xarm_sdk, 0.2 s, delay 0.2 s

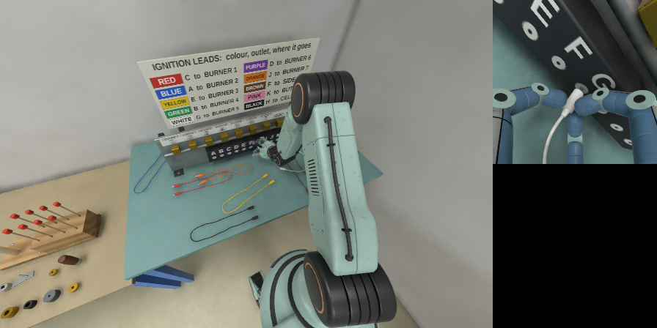R 603 -131 889, 82 2 -58, 21 -94 27, 14, tips 0 -18 133, 7 4 127, -15 9 133. Base. Camera 40 181 1547, 57 -24 -78, -38 -92 0
arm.set_servo_cartesian([603.0, -131.0, 889.2, 154.8, -50.5, 32.7])
arm.set_gripper_position(81)
arm.move_thumb(0.0, -18.3, 132.7)
arm.move_index(7.4, 4.5, 127.4)
arm.move_middle(-14.9, 8.9, 133.3)
base.move(0.0, 0.0, 0.0)

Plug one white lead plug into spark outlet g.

arm.set_servo_cartesian([593.9, -131.2, 888.7, 146.1, -60.9, 40.8])
arm.set_gripper_position(107)
arm.move_thumb(0.0, -17.3, 132.7)
arm.move_index(13.6, 7.5, 131.4)
arm.move_middle(-14.9, 8.8, 133.0)
base.move(-0.1, 0.0, 0.0)
